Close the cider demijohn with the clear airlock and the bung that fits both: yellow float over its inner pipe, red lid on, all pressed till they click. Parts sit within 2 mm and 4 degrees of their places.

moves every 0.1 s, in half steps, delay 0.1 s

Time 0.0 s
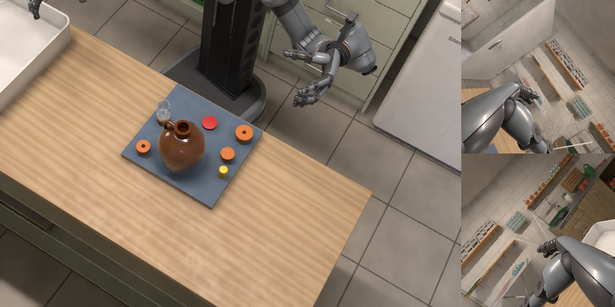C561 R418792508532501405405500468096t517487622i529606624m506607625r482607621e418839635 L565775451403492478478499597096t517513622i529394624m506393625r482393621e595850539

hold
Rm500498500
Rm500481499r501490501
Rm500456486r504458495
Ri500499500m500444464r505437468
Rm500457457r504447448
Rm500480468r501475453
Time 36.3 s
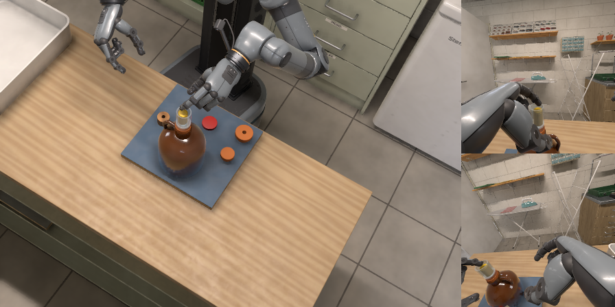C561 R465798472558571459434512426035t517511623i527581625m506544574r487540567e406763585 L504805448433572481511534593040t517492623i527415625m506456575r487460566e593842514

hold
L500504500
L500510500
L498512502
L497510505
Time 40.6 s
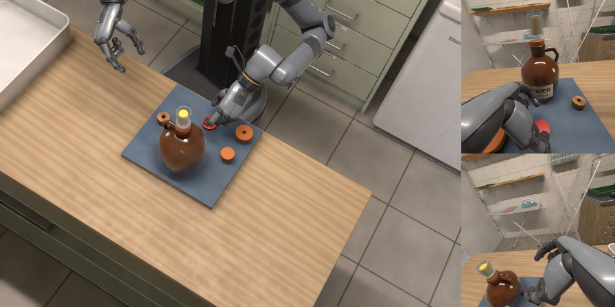C561 R465798472558571459434512426035t517511623i527581625m506544574r487540567e406763585 L521854469453587514522496597033t517488616i527422613m506456574r487460567e601845550

L500518500502500498500t500502497
L500504502r500500501
Lt500502498
Li500499500
L500502500
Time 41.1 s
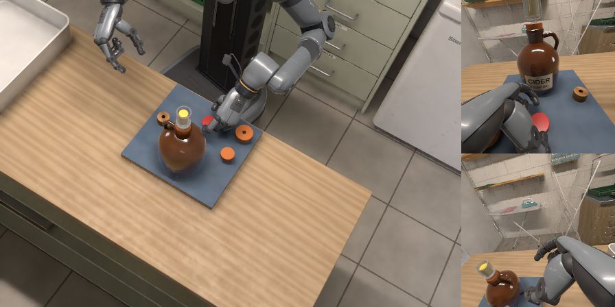C561 R465798472558571459434512426035t517511623i527581625m506544574r487540567e406763585 L521859469455588516522493597034t517488611i527420612m506456575r487460567e601845550

L500510500500502500500
L500520500
L500524498
L500526498
L500524500e493504509
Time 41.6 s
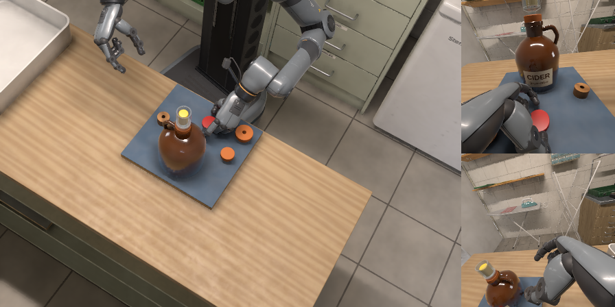C561 R465798472558571459434512426035t517511623i527581625m506544574r487540567e406763585 L521864468455588517523493597034t517488611i527420612m506456575r487460567e601845551

L500518500e493504509
L500510500e497502505
L500510500502500500500e498502502
hold
hold
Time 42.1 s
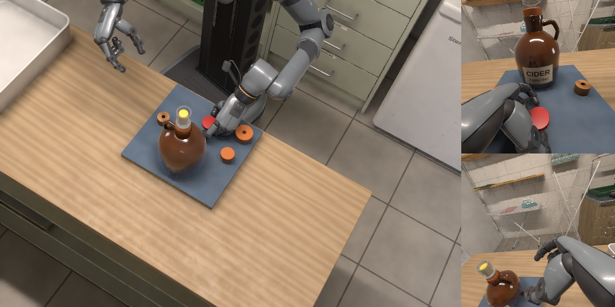C561 R465798472558571459434512426035t517511623i527581625m506544574r487540567e406763585 L521866468455587517523493597034t518488610i527419612m506456575r487460567e601845552

Lt500496497i500503497
Lt500494497i500505497
Li500506498
Lt500499500i500505500
Lt499502500i499505500
Li499505499
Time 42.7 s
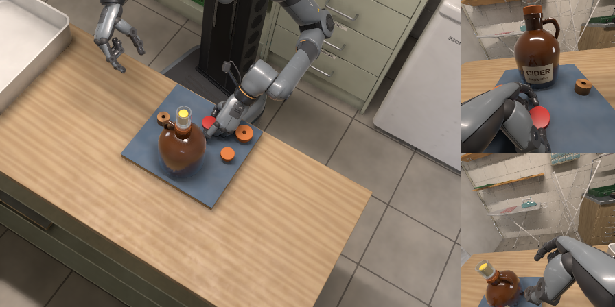C561 R465798472558571459434512426035t517511623i527581625m506544574r487540567e406763585 L521867468455588517523493597027t518484608i527425609m506456574r487460567e600845552

Lt500498499i500501499
Lt500494499i500503498m500499500r500500498
Lt500491499i499505498m500500497r500500497
Lt500491499i499507498
L500500500i499508498m500500497r500500497
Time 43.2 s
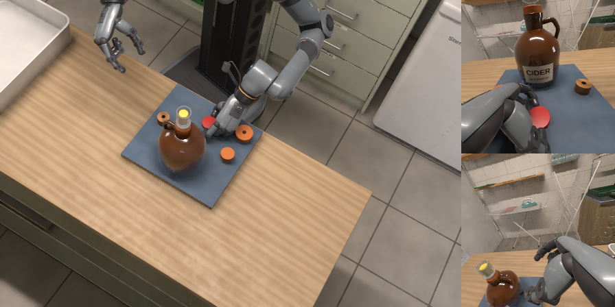C561 R465798472558571459434512426035t517511623i527581625m506544574r487540567e406763585 L521867468455588517523493597025t518483608i526427608m506456573r487460565e600845552

L500488500m500500497r500500497
L500468500m500500497r500500497
L500442502500496500500t501492498m500500497r500500497
L500420502500490500500e501500469
L500406500500488500500m500500497r500499497e497502456
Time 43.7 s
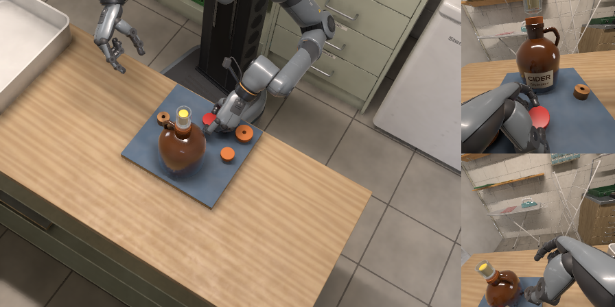C561 R465798472558571459434512426035t517511623i527581625m506544574r487540567e406763585 L521860468455588517522493597024t517482608i526428609m506456568r487460561e602844549

L500402498500488500500e498498438
L501402492500490500500e499492421
L500402486500490500500t502493498m500499498r500499498e495484408
L498400490500488500500e492476402
L495400497500488500500e506450402
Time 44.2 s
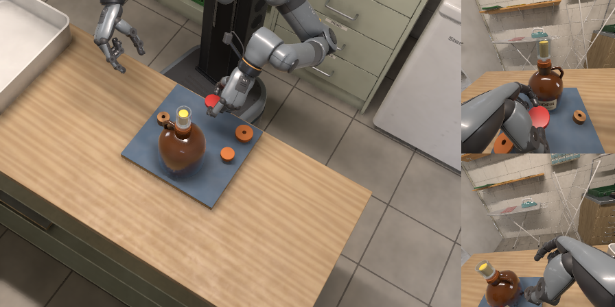C561 R465798472558571459434512426035t517511623i527581625m506544574r487540567e406763585 L521833466453587511511493599024t517482608i526427609m506456565r487459558e601843532

L491400497500488498500e528414400
L484404488500488498500e524396403
L472416466500486500500e500404405
L461432446500484502500
L452456429500484502500
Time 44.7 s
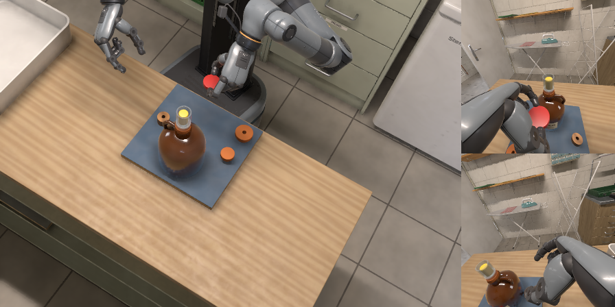C561 R466798472558571459434512426035t517511623i527581625m506544574r487540567e406763585 L517807462452588505498493600024t517482608i526427609m506455563r487458556e604822505

L448478419500486500500
L448492421500488500500
L454500431498490502500e469460462
L468510451498492502500
L482516475498494500500
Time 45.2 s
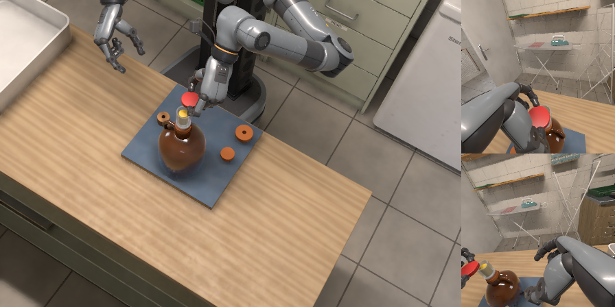C561 R465798472558571459434512426035t517511623i527581625m506544574r487540567e406763585 L504800442452588500485492599024t517482608i526427609m506455563r487458556e596803489

L492512491
hold
hold
hold
L496504501501500496500
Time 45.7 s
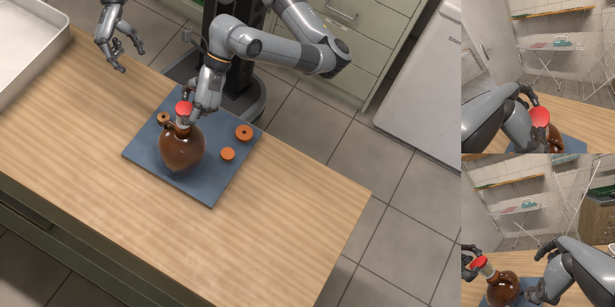C561 R466798472558571459434512426035t517511623i527581625m506544574r487540567e406763585 L501802438452588498483493598024t517482608i526427609m506455563r487458556e595802487

L496506501502498489500
L496506501503498491500
L498506500
L502506500
L502506500
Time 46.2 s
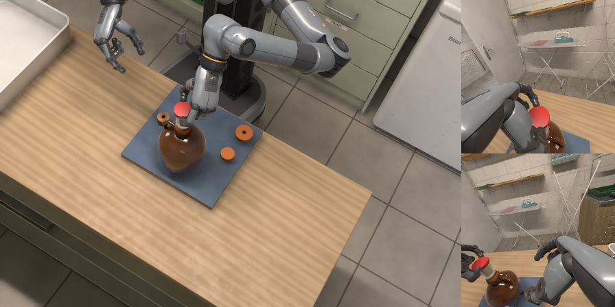C561 R465798472558571459434512426035t517511623i527581625m506544574r487540567e406763585 L501804438457590499481492598024t517482608i526427609m506455563r487458556e594800486

L502504500
L502500502
L502500502500502502500
L502500500499500504500
L502502500499500506500
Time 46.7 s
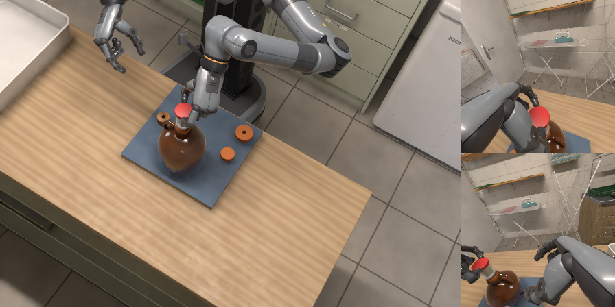C561 R465798472558571459434512426035t517511623i527581625m506544574r487540567e406763585 L501805438456590499482492598024t517482608i526427609m506455563r487458556e595801487

L500502500501500506500
L498502500501500504500
hold
hold
hold
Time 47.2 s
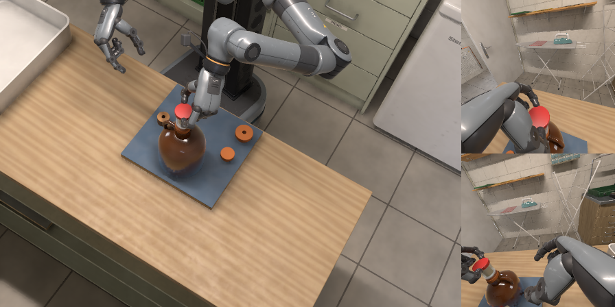C561 R465798472558571459434512426035t517511623i527581625m506544574r487540567e406763585 L501805438452588499482492598024t517482608i526427609m506455563r487458556e595803488

Lt501496499i499504499
L500502500t500501500i500501500
Li500499500
Lt500502500i500499500
Lt500502500i500498500
L500496502t500503501i500497500
L500484502t500509508i501491507m500501504r500501504
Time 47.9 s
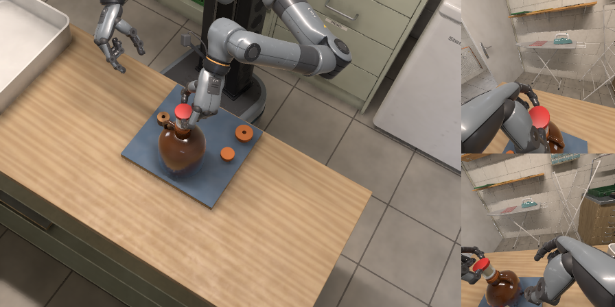C561 R465798472558571459434512426035t517511623i527581625m506544574r487540567e406763585 L501805438452588499482492598028t517484608i527425609m506455563r487458556e595803488

L501468504t500512513i501487514m500500506r500501505
L504462522t500511514i501488514m500500506r500500506
L505462542t500506508m500500506r500501506
L504478550m500500505r500501505
L504496548m500501504
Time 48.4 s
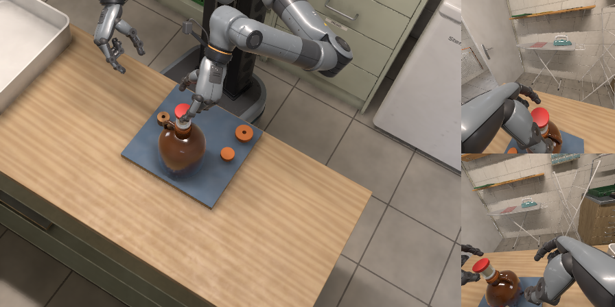C561 R465798472558571459434512426035t517511623i527581625m506544574r487540567e406763585 L502798443452588499482492598049t517498623i528409625m506456570r487459563e595799487

L503510532i500501500
L502516512r500500501
L500520502m500500501e501520504
L500522502
L500528502
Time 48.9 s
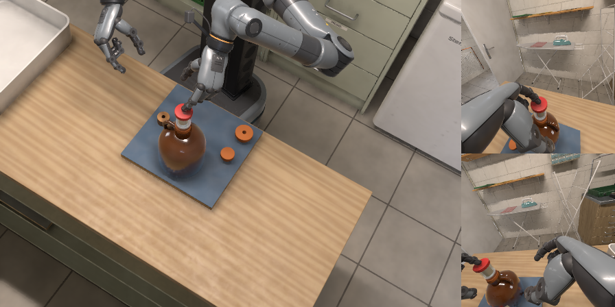C561 R465798472558571459434512426035t517511623i527581625m506544574r487540567e406763585 L502799450452588498482492598048t517497623i528410625m506456574r487460567e596802489

L500534498
L499534496
L499530494i500504501
L499520492
L499508494i499505501
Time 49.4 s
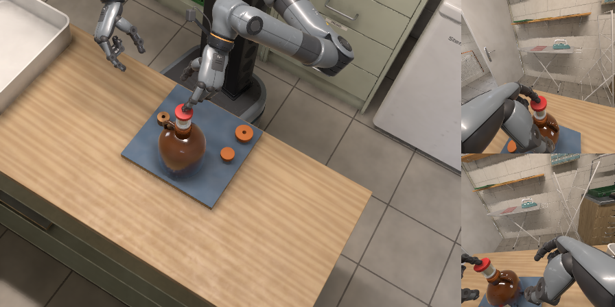C561 R466798473558571459434512426035t517511623i527581625m506544574r487540567e406763585 L502800451451587494483497598049t517497623i528407624m506456575r487460567e597804490

L499496494
L499486496i499504500
L500474500i500503500
L500468502i500499500
L500480502
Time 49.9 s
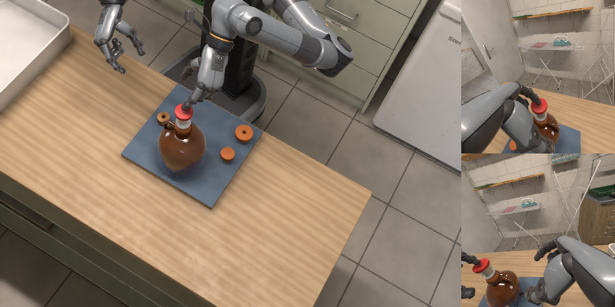C561 R465798472558571460434512426035t517511623i527581625m506544574r487540567e406763585 L502797450452588498482492598046t517497623i527413625m506456575r487460567e596800488

L500494500i500498500
hold
hold
L508486501
L520474501501502504500
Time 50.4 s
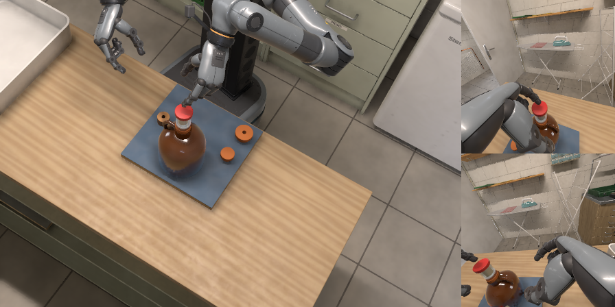C561 R465798472558571459434512426035t517511623i527581625m506544574r487540567e406763585 L502794450452588499482492598048t517497623i527411625m506456575r487460567e596798487

L546480494500506512500
L575492486501510518500
L594506478501508518500e519598552
L601516475500506514500e513594557
L601522475500506512500
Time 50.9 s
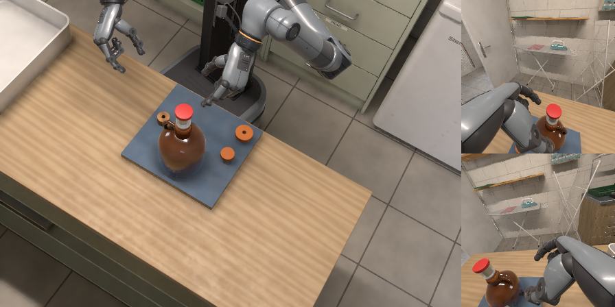C561 R465798472558571459434512426035t517511623i527581625m506544574r487540567e406763585 L517791447442582502489489599048t517497623i527411625m506456575r487460567e599814495

L600524477500508514500
L596524478501508516500
L588522479500508514500
L566518483502506510500
L541512489501504506500
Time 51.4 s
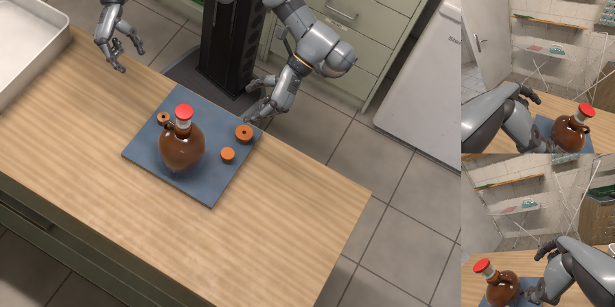C561 R466798472558571459434512426035t517511623i527581625m506544574r487540567e406763585 L544797441432573507498488599048t517497623i527411625m506456575r487460567e601831510

L517506495
L504500499
hold
hold
hold
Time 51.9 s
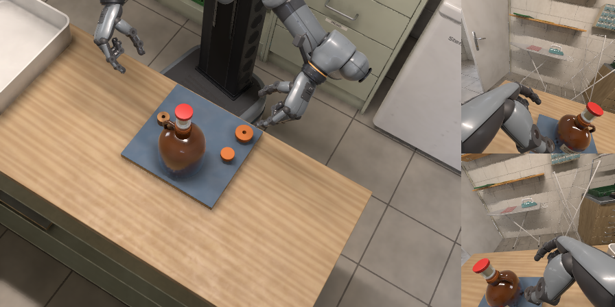C561 R465798472558571459434512426035t517511623i527581625m506544574r487540567e406763585 L549798440430571508500488599048t517497623i527411625m506456575r487460567e601832511

hold
hold
hold
hold
hold
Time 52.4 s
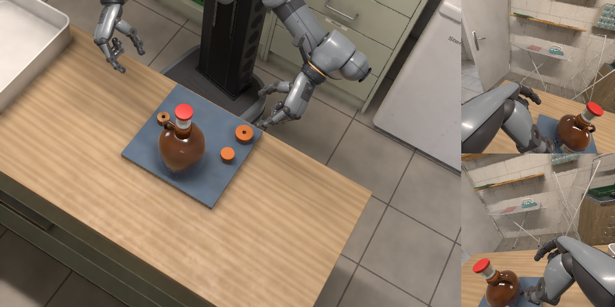C561 R465798472558571459434512426035t517511623i527581625m506544574r487540567e406763585 L549798440430571508500488599048t517497623i527411625m506456575r487460567e601832511

hold
hold
hold
hold
hold
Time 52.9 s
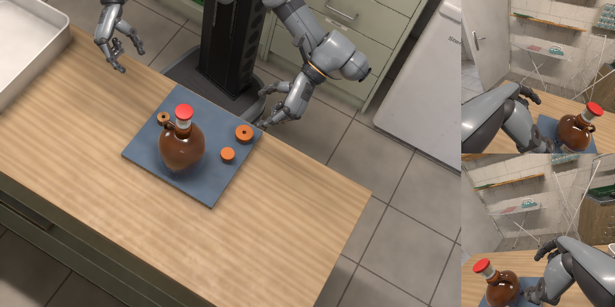C561 R465798472558571459434512426035t517511623i527581625m506544574r487540567e406763585 L549798440430571508500488599048t517497623i527411625m506456575r487460567e601832511

done
